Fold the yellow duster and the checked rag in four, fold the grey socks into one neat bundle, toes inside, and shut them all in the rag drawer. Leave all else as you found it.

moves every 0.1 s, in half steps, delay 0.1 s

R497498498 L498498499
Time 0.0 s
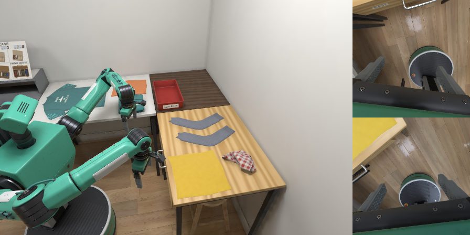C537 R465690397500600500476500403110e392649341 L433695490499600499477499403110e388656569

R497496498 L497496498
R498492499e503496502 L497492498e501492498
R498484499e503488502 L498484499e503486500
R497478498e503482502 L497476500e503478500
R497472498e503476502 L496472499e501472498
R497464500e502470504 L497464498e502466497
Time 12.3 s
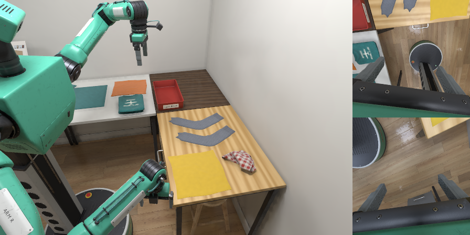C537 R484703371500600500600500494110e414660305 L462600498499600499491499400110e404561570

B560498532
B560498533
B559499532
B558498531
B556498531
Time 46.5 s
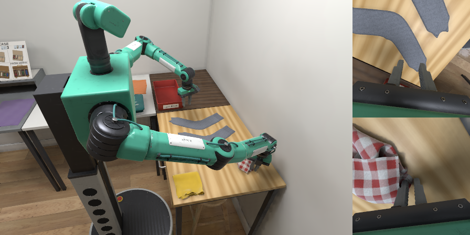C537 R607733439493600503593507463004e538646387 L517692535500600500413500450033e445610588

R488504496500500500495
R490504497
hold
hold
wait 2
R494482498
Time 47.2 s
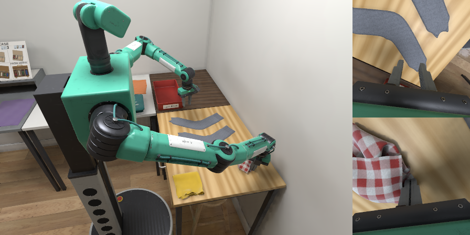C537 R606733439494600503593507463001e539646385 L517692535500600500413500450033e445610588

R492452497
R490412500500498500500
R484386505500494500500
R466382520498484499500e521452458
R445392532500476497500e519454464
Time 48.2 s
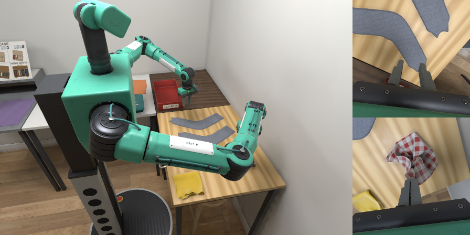C537 R587690451498600501599503490001e546630366 L517692535500600500413500450033e445610588

R428402544501468498500e511452523
R434398546501474498500
R446394545498478499500
R464390546500486500500
R480390545
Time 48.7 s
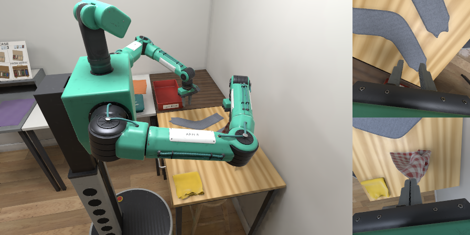C537 R570663463500600499599500516001e549617372 L517692535500600500413500450033e445610588

R489406532
R494434515
R501490481
R508540449500500500500e504518454
R511564427
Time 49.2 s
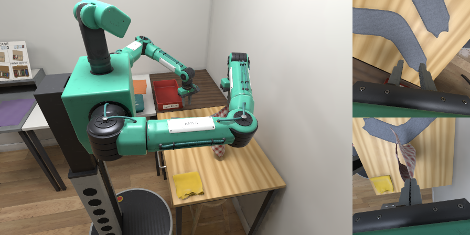C537 R568646467500600499598500518001e549609375 L517692536500600500413500450033e445611588

R513564421
R512562422
R510562425 L501498496
R508556431 L513500482500502500500
R509550440 L530502465500506500500
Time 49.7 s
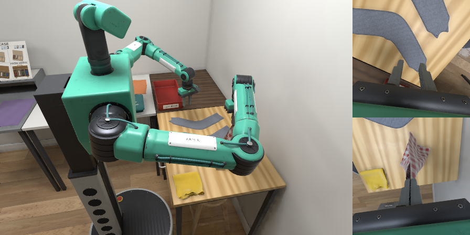C537 R571663447500600500598500518001e548619356 L517692535500600500413500450033e447611588

R508544449 L550502445500510500500
R508540454 L562504431500512500500e597508469
R506538457 L567504425500514500500
R503536458 L568504423501514498500
R502536460 L565504424501514498500
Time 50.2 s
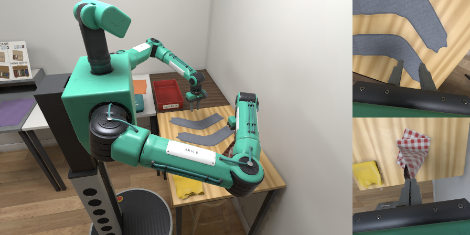C537 R574675435500600500598500518001e545625345 L533694519499600500408499460033e470614579

R504536461 L565502424500514500500
R504538461 L567502425498512499500
R507536460 L567504425500512497500e582508438
R505536459 L566504427501514498500
R505536459 L566502427500514500500
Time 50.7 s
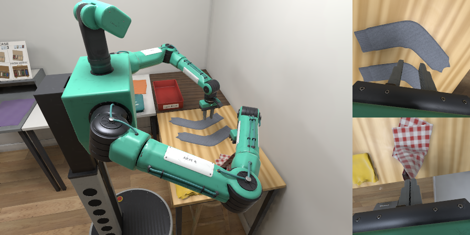C537 R576686424500600499598500518001e542629336 L551695499500600500404500472033e493617563

R505538459 L561504423500512500500
R506544455e487510473 L555506421501510498500
R507552446 L542508414500508497500
R509558437 L529508410e552510424
R509564433 L519510405
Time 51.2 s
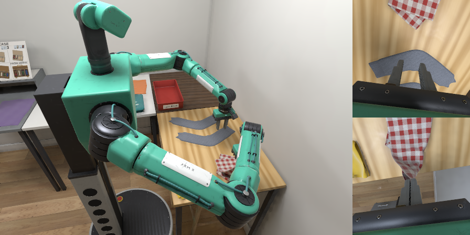C537 R578699411500600499598500518001e537633327 L566698477500600500402500481033e509620544

R509564433 L516510403
R509566433 L516510403
R510562435 L517510409
R506548450 L512508429e525512432
R503532468 L506504455e517504453
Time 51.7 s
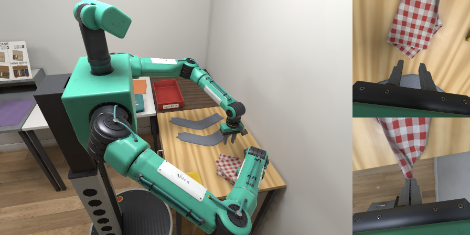C537 R581715395500600500598500519001e531638319 L571701453500600500402500481033e517624526

R499512487 L501500478
R497502498
hold
hold
hold
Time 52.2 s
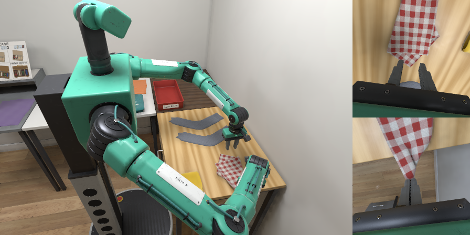C537 R582720390500600500598500518001e529639317 L572702447500600500402500481033e519624520

hold
R498498503 L498498503
R499496504 L498498506
R499496504
hold
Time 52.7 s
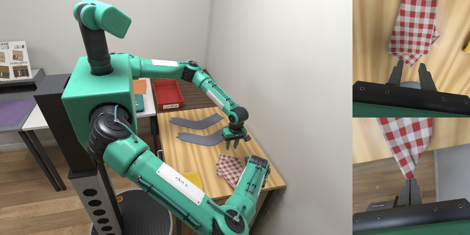C537 R582720391500600500598500518001e530639318 L572702447500600500402500481033e519624521

hold
hold
L484514501500512500500
L469534502500526500497
L450558504500542500500
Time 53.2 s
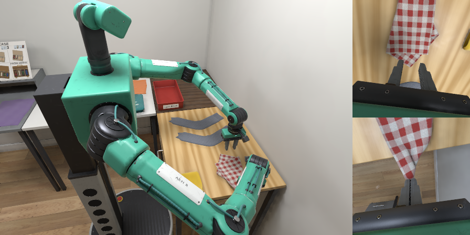C537 R582720391500600500598500518001e530639318 L569705447500600500400500490030e518626522

L437574501500554503500
L440580501499554502500e489532505
L450576501500544500500e490530500
L470556500500528500500
L486534499500512500497
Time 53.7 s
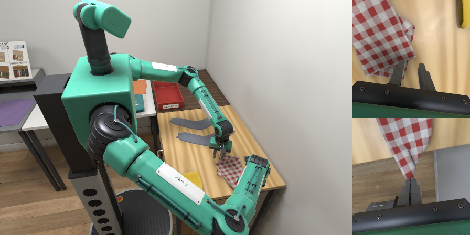C537 R582720391500600500598500518001e530639318 L556724447499600500405499530030e516633523

L496514502500502500497
hold
hold
hold
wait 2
L498512503497500493500
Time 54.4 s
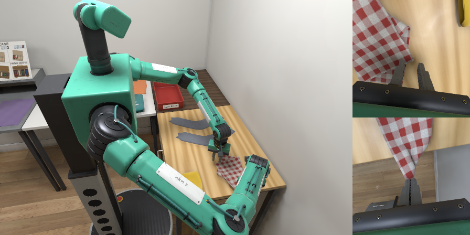C537 R582720391500600500598500518001e530639318 L556727447499600500405499533027e515636523

L498538503494500481500
L496546505494500481500
L496534502495500489500
L500518500
L501512498
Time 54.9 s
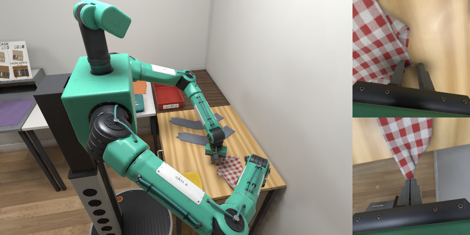C537 R582720391500600500598500518001e530639318 L556734448510599496406511532027e513640525

L504512498501500498494
L507508497
L512504497500500497490
L514502495
L509502494500498497492
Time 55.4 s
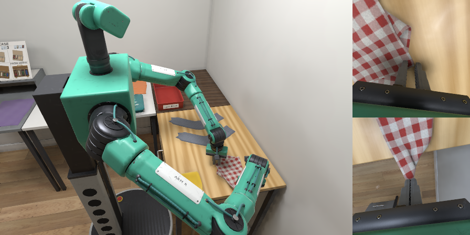C537 R582720391500600499598500518001e530639318 L557735448509600497406509533016e513640524

L508500496500498497493
L504500498498500499500
L500502500498500499495
hold
hold
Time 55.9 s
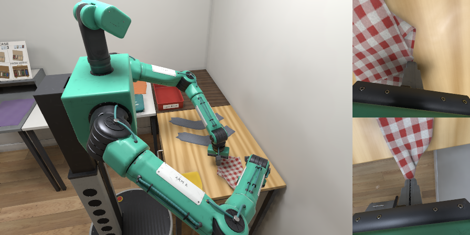C537 R582720391500600500598500518001e530639318 L559735446510599496406511532000e513641523

hold
hold
L496494502
L496486502502500501516
L496476502503500507500
L494470501503502512529
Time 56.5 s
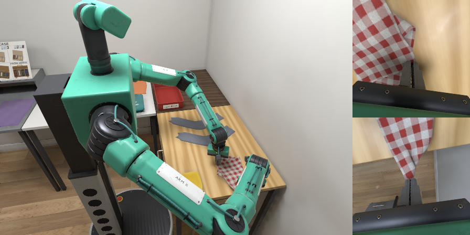C537 R582720391500600500598500518001e530639318 L559732447508600497406509532016e514639523

L493472503505502514500
L493480503503500512500
L496488502501500508500
hold
hold
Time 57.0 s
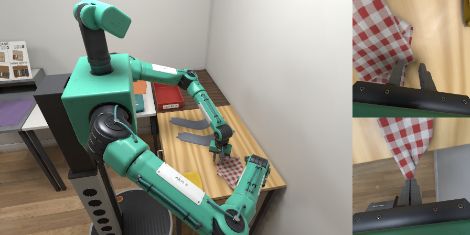C537 R582720391500600500598500518001e530639318 L558728447500600500406500533032e515637522

hold
L494500501500490500500
L488504499500476500500
L487506498500466500500
L487508498502462501500
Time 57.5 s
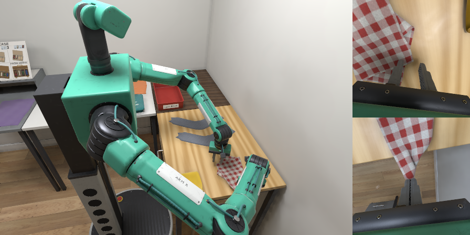C537 R582720391500600500598500518001e530639318 L557729447499600500402499522032e515638522

L486510499502460501500
L485510497499462502500
L485508497499462502500
L486508499500462500500
L490512500500470500500
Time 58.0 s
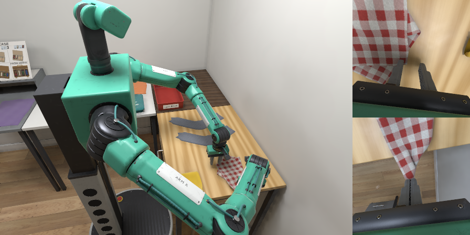C537 R582720391500600500598500518001e530639318 L554731445498600500401498485032e513642522

L494516501
L496512499
L494506498
L488504496
L479504492500500500500
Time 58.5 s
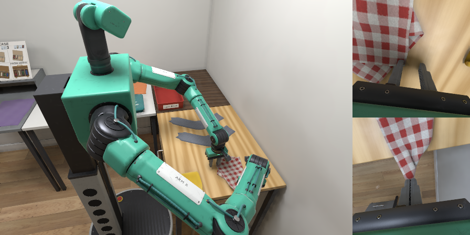C537 R582720391500600500598500518001e530639318 L552734445498600500403498476033e512645521

L472504487
L469502485
L469502485
L472502487
L478494489
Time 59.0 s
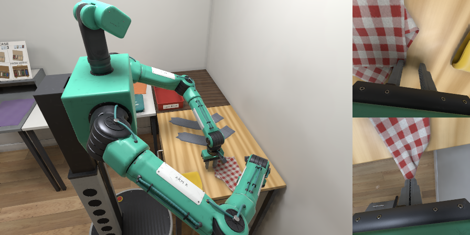C537 R582720391500600500598500518001e530639318 L546734441498600500403498475033e511646521

L486482495
L508470496500496500500
L534462495501488496500
L539466494501488496500
L520480497
